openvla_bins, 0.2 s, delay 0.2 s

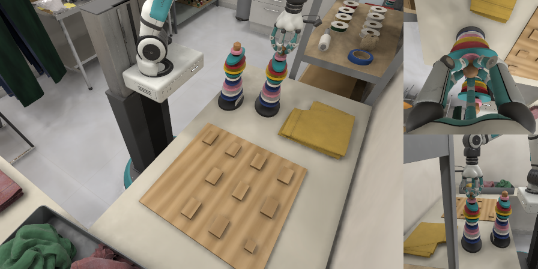R 335 -356 993, 1 65 76, -96 23 -19, 28, tips 0 -21 148, 20 -7 147, 13 18 147, -13 19 147, -22 -7 146. Base. Camera 842, 0 -65 -76

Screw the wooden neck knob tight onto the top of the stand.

128 128 128 128 128 128 60 128 123 128 132 127 127 131 132 127 125 132 128 124 126 128 128 128 128
